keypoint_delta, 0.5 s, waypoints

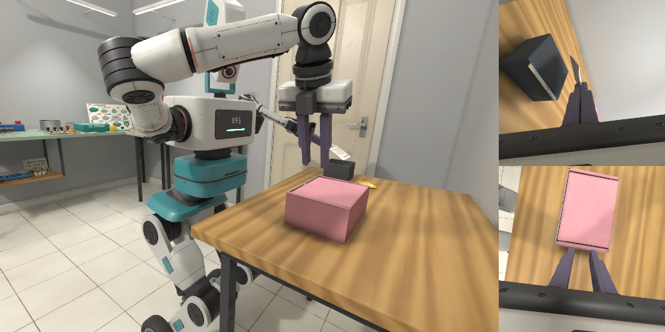R 151 101 504, 22 93 30, 82 0 -58, 30. L 366 144 1065, 51 25 -83, 9 -97 -23, 0. Base. Camera 1090, 1 24 97, 100 -5 0

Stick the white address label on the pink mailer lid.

R500500500 L534451436377550479381539483
